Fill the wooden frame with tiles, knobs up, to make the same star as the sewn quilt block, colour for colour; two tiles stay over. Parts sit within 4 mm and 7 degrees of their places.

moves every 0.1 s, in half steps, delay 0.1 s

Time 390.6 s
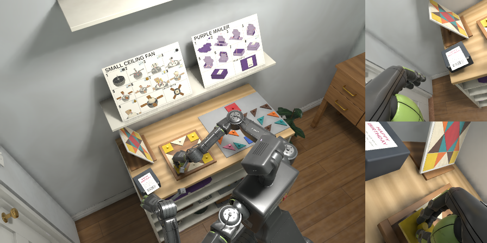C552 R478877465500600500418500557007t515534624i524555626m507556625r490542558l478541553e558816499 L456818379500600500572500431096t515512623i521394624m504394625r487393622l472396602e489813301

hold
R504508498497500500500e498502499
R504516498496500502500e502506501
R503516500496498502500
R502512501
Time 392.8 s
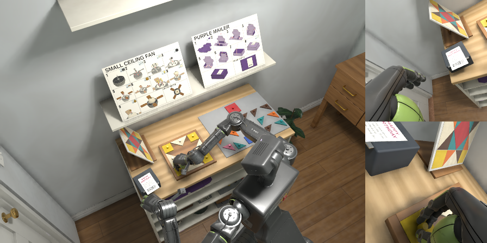C552 R478884464498600497415500552007t515534624i524555626m506556625r490542558l479541553e559820500 L456818378500600500572500431096t515512623i521394624m504394625r487393622l472396602e489813301

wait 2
R503500500t500503500i500498500m500499500
R503498500t501500500i500499500m500499500
Rt500498500i500503500m500502500
R503498500t500496500i500505500m500504500
R503492500t500493500i501512501m500509500r500500502l500500502
R503484500i500511500m500510500r500499505l500499504
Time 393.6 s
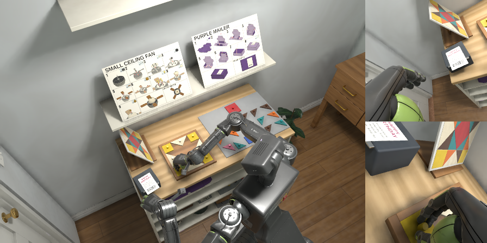C552 R478884464498600497415500552013t515531624i524558626m506559625r490542558l479541553e559820500 L456818379500600500572500431096t515512623i521394624m504394625r487393622l472396602e489813301

R505470504t500499500i499506499m500506500
R510460507i499501499m500501500r500499504l500500503
R530458520i500499500r500499503l500500502e526468522
R552466537500502500500r500500502
R571478555r500500502l501500501
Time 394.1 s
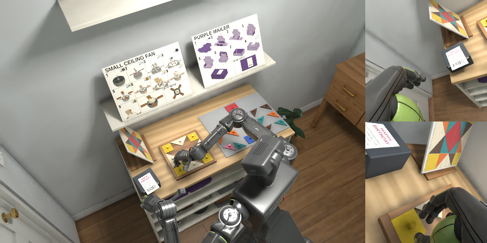C552 R483875468498600497415499553023t515528624i524566625m506565625r490541565l478540558e565814505 L456818378500600500572500430096t515512623i521394624m504394625r487393622l472396602e489813301

R584488564l501500501
R592492570501502498500e595486553
R595496573l500499501e603484546
R597498574
R597498574
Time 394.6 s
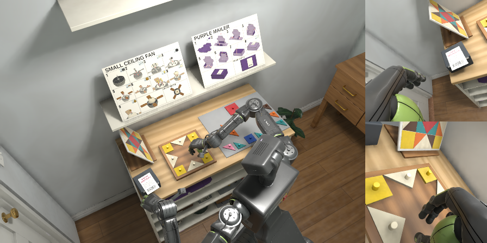C552 R507874487498600498416499554023t515528624i524566625m506565625r490541566l478539559e592812519 L456818379500600500572500431096t515512623i521394624m504394625r487393622l472396602e489813301

R597498574500502497500
R597498574e623496511
R595498573501502498500e623494501
R595498573
R595500573
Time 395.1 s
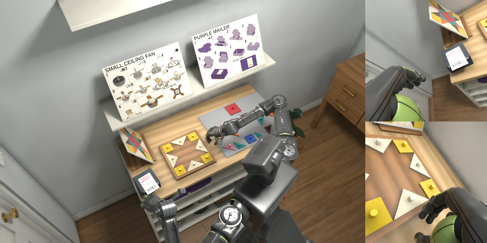C552 R530873505499600499416500555023t515528624i524566625m506565625r490541566l478539560e619812522 L457818379500600500572500431096t515512623i521394624m504394625r487393622l472396602e489813301

R595502573501502498500
R591502572
R586506568
R576514558
R565518550501502498500
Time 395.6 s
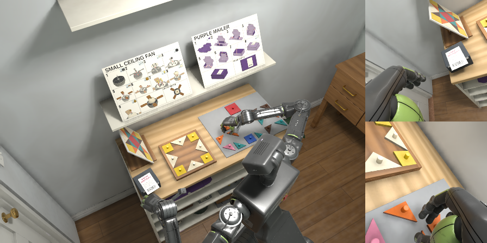C552 R555875524499600500417500556023t515528624i524566625m506565625r490541566l478539560e649815513 L457818378500600500572500431096t515512623i521394624m504394625r487393622l472396602e489812300

R546524538
R532526527
R517518513
hold
hold
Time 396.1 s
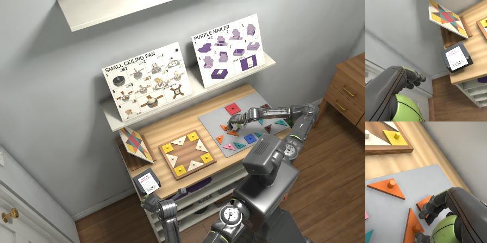C552 R565880532500600500417500556023t515528624i524566625m506565625r490541566l478539560e659817508 L457818379500600500572500431096t515512623i521394624m504394625r487393622l472396602e489812300

hold
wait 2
R497498500
hold
R497500500
hold
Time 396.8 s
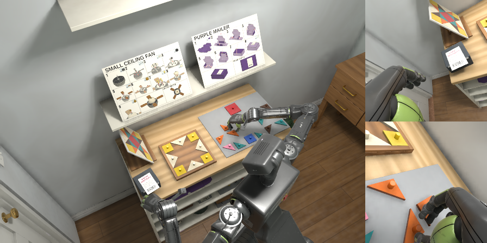C552 R564880532500600500417500556023t515528624i524566625m506565625r490541566l478539560e658817508 L457818379500600500572500431096t515512623i521394624m504394625r487393622l472396602e489812300

hold
R500512500t500505500i500495500m501496500
R500524500
R502526501i500494500m500495500
R502520501t500504500i500494500m500495500
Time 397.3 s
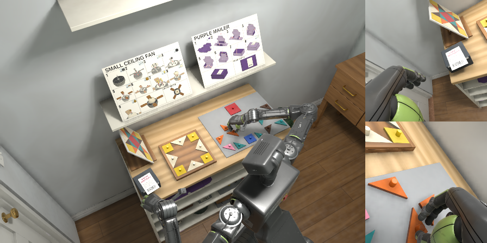C552 R564885532500600500417500556014t515533624i524560626m507561625r490541566l478539560e658817508 L457818379500600500572500431096t515512623i521394624m504394625r487393622l472396602e489812300

R500510500t500504500i500494500m500495500
Rt500504500i500494500m500495500
Rt500501500i500498500m500499500
Rt500506498i499497499m500498499r500500499l501500499
Rt500507497i499497498m500498498r500500497l501500497
Rt500509497i499495498m500495498
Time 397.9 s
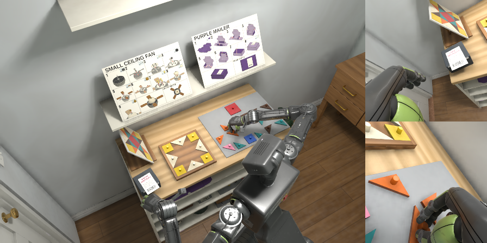C552 R564886532500600500418500557008t515534625i524556626m507558626r490541566l479539559e657818509 L457818378500600500572500431096t515512623i521394624m504394625r487393622l472396602e489812300

Rt501508498r500500497l501500497
Rr500500497
R500496500l500501498
R498476499r500500497l500501498
R491454498
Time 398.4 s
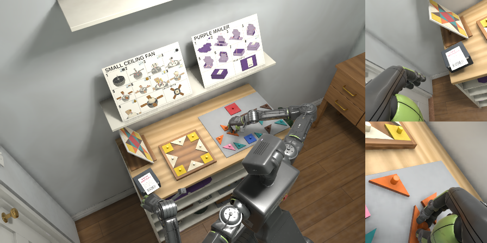C552 R564884532500600500418500557006t515535624i524555626m507557625r490540561l479540554e658817508 L457818379500600500572500431096t515512623i521394624m504394625r487393622l472396602e489812300

R470448490
R446454479i499496499r500501499l500501499e458484526 Le502500501
R419466471e427478540
R401478465
R388490459m499496498r500501499
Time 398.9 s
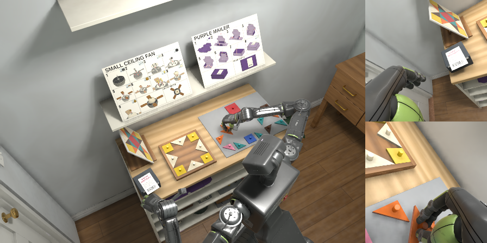C552 R547874526500600500417500556006t515535624i524555626m507557625r490541559l479541553e643813516 L457818378500600500572500431096t515512623i521394624m504394625r487393622l472396602e489812300

R381494454
R375498452
R378498452502502501500e362488513
R380498453
R378496452
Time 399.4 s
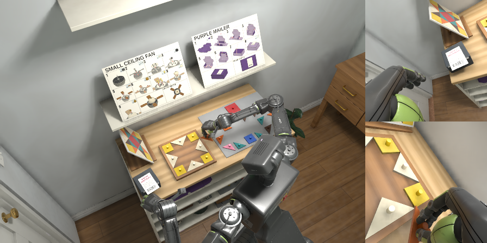C552 R514873513500600500418500557006t515535624i524555626m506557625r490542558l479541553e607811521 L456818379500600500572500431096t515512623i521394624m504394625r487393622l472396602e489813301

R378500452
R381500454e376500465
R386500455
R392500457502500501500
R405506463
